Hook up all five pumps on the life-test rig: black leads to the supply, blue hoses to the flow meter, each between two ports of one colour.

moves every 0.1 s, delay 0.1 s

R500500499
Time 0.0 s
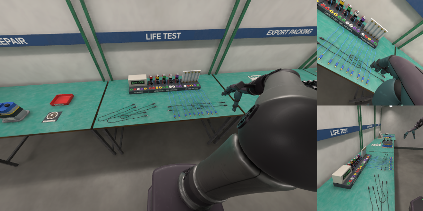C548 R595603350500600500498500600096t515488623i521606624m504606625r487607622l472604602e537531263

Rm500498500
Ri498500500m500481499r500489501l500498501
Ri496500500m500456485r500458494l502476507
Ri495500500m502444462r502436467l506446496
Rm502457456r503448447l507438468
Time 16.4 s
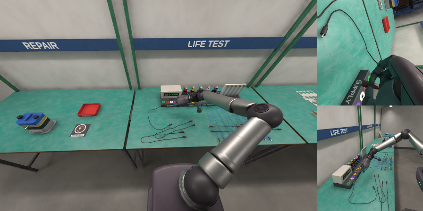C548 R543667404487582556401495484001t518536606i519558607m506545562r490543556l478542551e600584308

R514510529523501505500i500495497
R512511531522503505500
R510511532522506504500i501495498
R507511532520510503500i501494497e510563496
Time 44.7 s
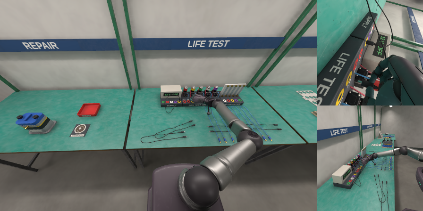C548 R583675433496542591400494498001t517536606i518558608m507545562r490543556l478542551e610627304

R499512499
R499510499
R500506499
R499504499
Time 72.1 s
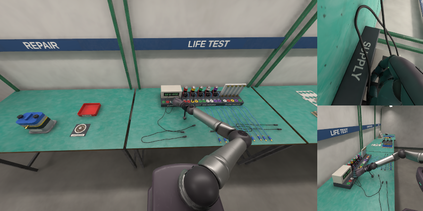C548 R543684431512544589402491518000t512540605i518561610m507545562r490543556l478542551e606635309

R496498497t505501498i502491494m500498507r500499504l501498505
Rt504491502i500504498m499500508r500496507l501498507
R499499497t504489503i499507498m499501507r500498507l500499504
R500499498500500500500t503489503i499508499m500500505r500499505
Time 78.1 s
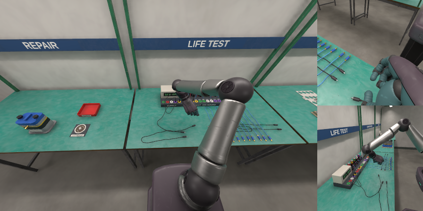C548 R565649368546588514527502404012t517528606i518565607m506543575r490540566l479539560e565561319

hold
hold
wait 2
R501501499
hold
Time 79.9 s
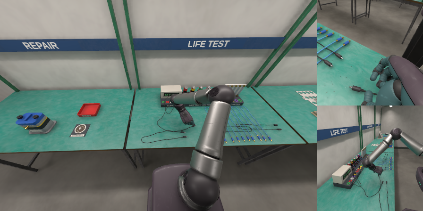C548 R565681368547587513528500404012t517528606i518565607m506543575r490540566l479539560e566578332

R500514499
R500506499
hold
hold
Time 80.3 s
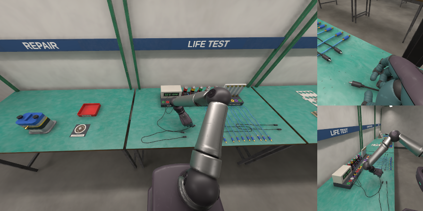C548 R565686368546588513528500404012t517528606i518565607m506543575r490540566l479539560e566583334

hold
R514505498500495500500
R525513497500491500500
R526523496500491500500
R518529497
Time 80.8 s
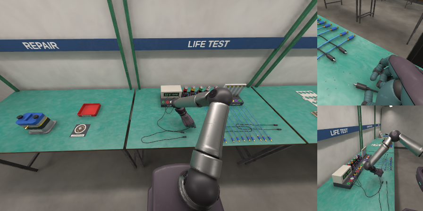C548 R570689368546587516534500406012t517528606i518565607m506543575r490540566l479539560e567583334

R509528498
R503523499500499500500e502518506
R501513499
hold
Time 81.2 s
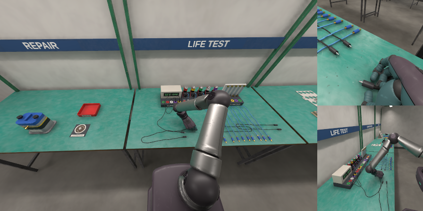C548 R573698367545588517537499407012t517528605i518565607m506543575r490540566l479539560e568588335

Rt500504501i500496501
hold
hold
Rt499504500i500495500
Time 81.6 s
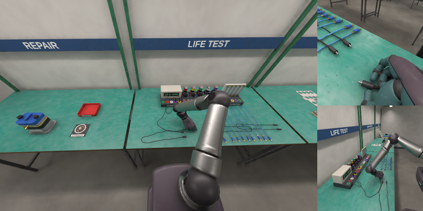C548 R574698367545587517537499407009t518530606i518564608m506543575r490540566l479539560e569589336

Ri500495500
hold
Rt500498500i501495500
hold
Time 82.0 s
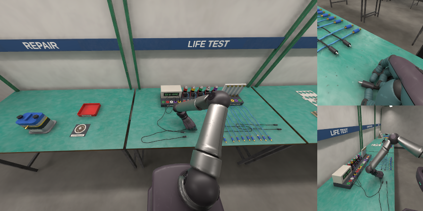C548 R574698367545587517537499407006t518532606i518562608m506543575r490540566l479539560e569589336

Ri500495500
Rt499498501i500495501
hold
hold
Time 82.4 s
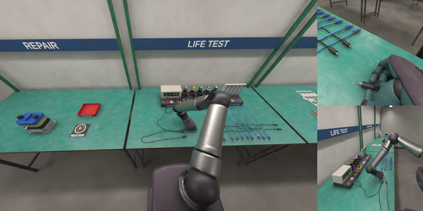C548 R574698367545588517537499407006t518530606i518559608m506543575r490540566l479539560e569589336

Ri501495500
Ri501495500
Ri500495500
Rt500502500i500498499m500500499
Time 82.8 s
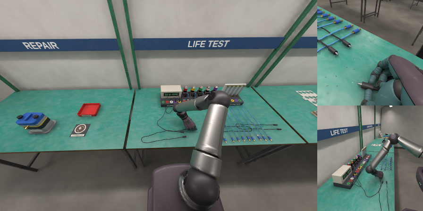C548 R574698367545588517537499407005t518530606i519556608m506543575r490540566l479539560e569589336

Rt500508498i501493496m500500497r500500497l500500498
Rt501513495i502488493
Rt501514494i503487492m500500497r500500497l501500497
Ri502486492m500500497r500500497l501501497
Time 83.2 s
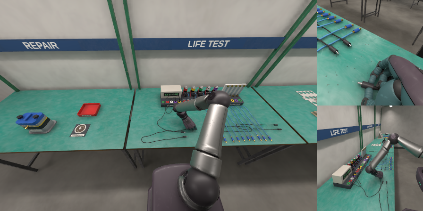C548 R574698367545588518537500407001t519533606i520555607m506543572r490540564l479539558e569589336

Rm500500497r500500497
Rm500500497r500500497l500500498
Rm500500497r500500497l500500498
hold
R500502499m500500497r500501497l500501498
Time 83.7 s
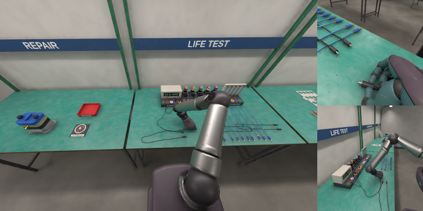C548 R574698367545588517537500407001t519534606i519555607m506544568r490540560l479540554e569589336

R500496499
R500488499m500500497l500501498
R500476499
R500465499t500508495i501489494m500501498r500501499
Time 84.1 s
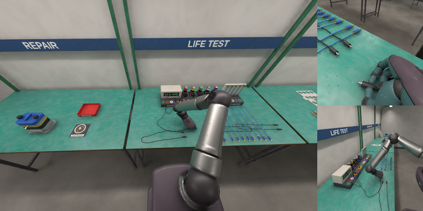C548 R573696367545588517537500407001t518534606i519555608m506544564r490541557l478541552e569588335

R500457499t500504497i501493496r500501499l500501499e502471485
R500454499m500501499e502471484
R500466499i495493496r500501499
R500482499
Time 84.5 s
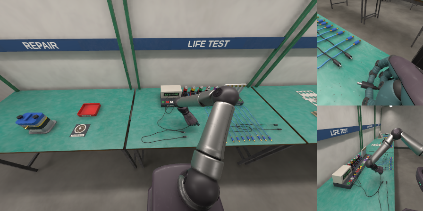C548 R573682367545588518537500407002t518534606i520556608m506545563r490542556l478542551e569578330

hold
hold
hold
B500499500
B500495500
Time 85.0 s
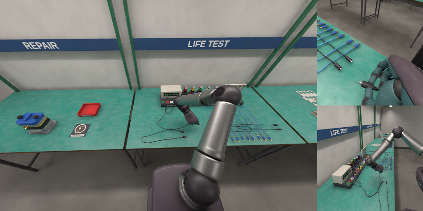C548 R573679367545588517537500407002t518534606i519556608m506545563r490542556l478542551e569576329

R501499499 B500486500
B500476500
B500466500
B500457501
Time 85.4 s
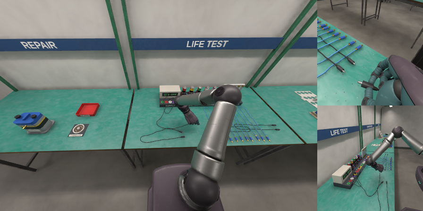C548 R574679367545587517537500407002t518534606i519556608m506545563r490542556l478542551e570575328

R501500499 B500449501
B500443500
B500439500
B500435501
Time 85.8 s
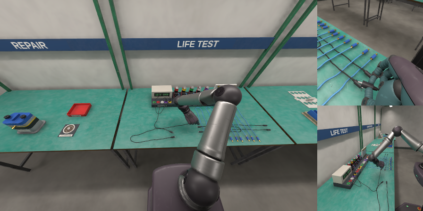C548 R574679367545587517537500407002t518534606i519556608m506545563r490542556l478542551e570575328

B500433501
B500432501
B500433500
B500435500
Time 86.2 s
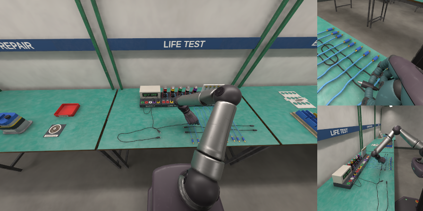C548 R573679367545588517537500407002t518534606i519556608m506545563r490542556l478542551e569576329

B500439500
B500444501
B500451501
B500458501
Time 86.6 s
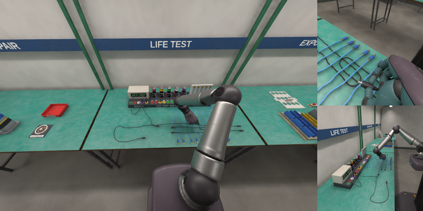C548 R573680367545588517537500407002t518534606i519556608m506545563r490542556l478542551e569576328

B500467500
B500476500
B500486500
hold
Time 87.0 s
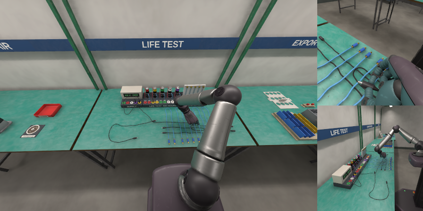C548 R573680367545588517537500407002t518534606i519556608m506545563r490542556l478542551e568576329

hold
B500500500
R500498500500501501500
R500493502498507505500
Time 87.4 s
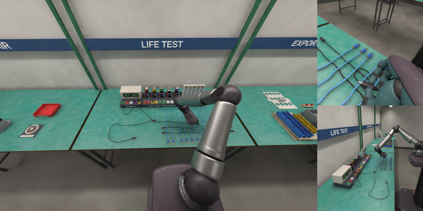C548 R574679367545588518537500407002t518534606i519556608m506545563r490542556l478542551e569575329

R497488505497513509500
R495486507497517511500
R495486507497519511500
R496488507498520511500
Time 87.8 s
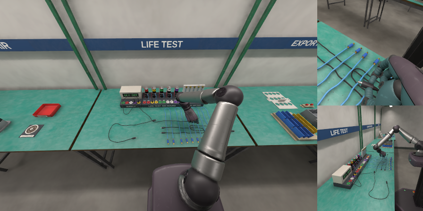C548 R572676369539591510525500403002t518534606i519556608m506545563r490542556l478542551e571576328

R495489506499520510500
R495491506500520510500
R495491506500521510500
R495492506501521509500
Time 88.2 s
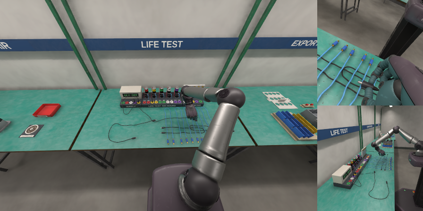C548 R570673371529596500501500400002t518534606i519556608m506545563r490542556l478542551e574579328

R495492506501521509500
R495493506502521509500
R495493506502521509500
R495494506503521508500
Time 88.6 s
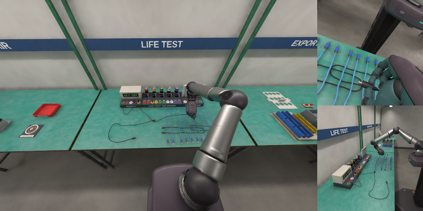C548 R568670373517598495476500403002t518534606i519556608m506545563r490542556l478542551e578581327

R494495506503521508500
R494495506504521508500e516506493
R494495507504521508500
R494496507505521507500
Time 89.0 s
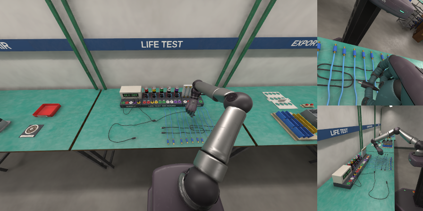C548 R565669376507600496452499412002t518534606i519556608m506545563r490542556l478542551e583582324

R493496507505521507500
R493496506506521507500
R493496507506521507500
R493496507507521506500
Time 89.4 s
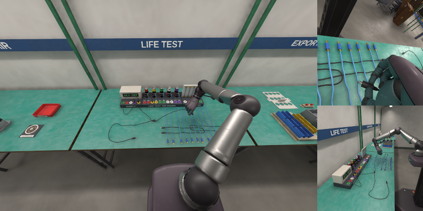C548 R563667379498600501431499427002t518534606i519556608m506545563r490542556l478542551e588582320

R492497508508520506500t500503498i502492494r499501500
R492497509509520506500
R491497509509520506500i502492495
R491498510510520506500t500504498i501491495
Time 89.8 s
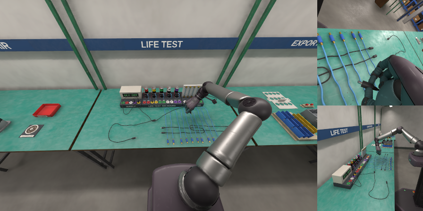C548 R560666382492599511415500447002t518534606i519555608m506545563r490543556l478542551e593580314

R490498511511519505500
R489499513513519505500
R487499515514518505500t500506496i502490494
R485501517516516505500t501508496i503489494
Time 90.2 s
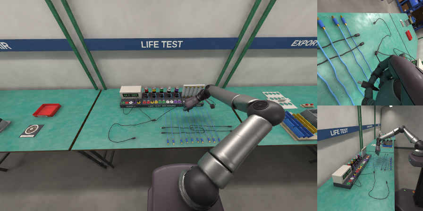C548 R557666387491596526405500468002t518533607i519555608m506545563r489543556l478542551e597578307

R484502520518513504500t501509495i503488493
R483503523520509504500t501511494i503487491
R483504526521506504500t501512493i503486490
R483506529522502504500
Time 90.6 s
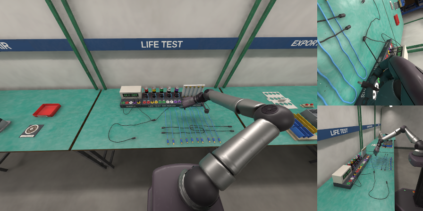C548 R551667395492588546401499484001t518534607i519555608m506545563r489543556l478542551e601579303

R483508531522500504500i503486491
R484510533523499504500t501510495i502487492
R486510535523499504500t501511494i502486491
R488511536523502504500t501512494i503486491
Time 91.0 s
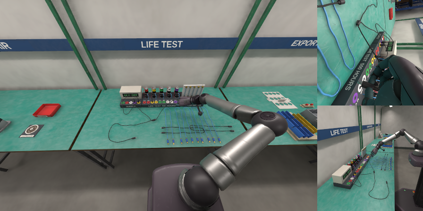C548 R546669407489573568401499485001t518534606i519555608m506545563r489543556l478542551e606592304

R489511536522505503500
R491511534520509502500
R493511532517511501500
R496509530512510501500e495549507
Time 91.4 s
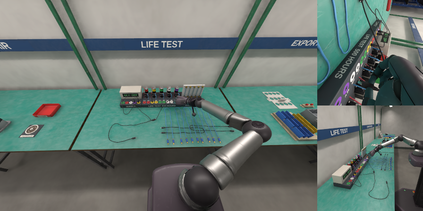C548 R542672421490552585401499490001t518534607i519555608m506545563r489543556l478542551e609612307

R497508526507506501500e492538509
R498505516t502510495i503488492
R499502507502501500500t501507496i502491496
Rt500506497i501492497
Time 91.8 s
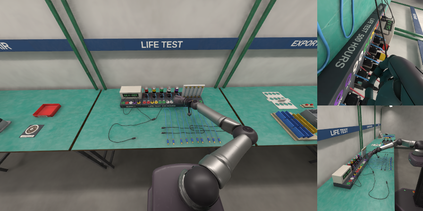C548 R541675431498543590400498498001t518534607i519555608m506545563r489543556l478542551e607626310

R499499499t500506497
Ri501491496
hold
hold
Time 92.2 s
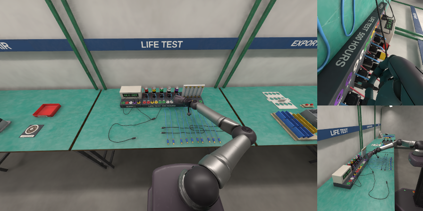C548 R541675431498542591400498499002t517534607i518555609m506545563r489543556l478542551e607627310

R499499499
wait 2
R499505500499500501500
R498510500
R498512500499500502500
R499510500
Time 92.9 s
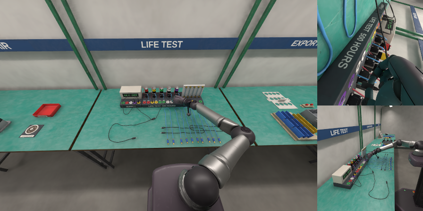C548 R541677431498543590400497499002t517534607i518555609m506545563r489543556l478542551e606628310

R500507500
R500505499500500501500
R500503499
R500502499
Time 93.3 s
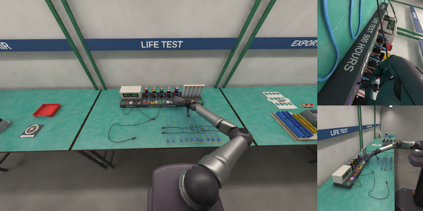C548 R541680432497543590400496499002t517534607i518555609m506545563r489543556l478542551e606632310

R500502499
R500502498t501508496i502490495
R500502499t501509495i502489493
R499502500t502511494i503487492
